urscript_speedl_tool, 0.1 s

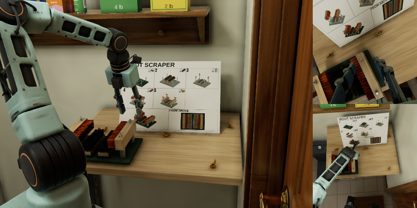R -114 438 1130, 9 95 29, 92 4 -40, 57. Base. Camera 1414, -2 35 94, 100 5 0

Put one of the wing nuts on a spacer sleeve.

speedl(in_tool([0.275, 0.105, -0.032, -0.29, -0.02, 1.02]), a=5)
rq_move(162)
set_base([0.000, 0.000, 0.00])
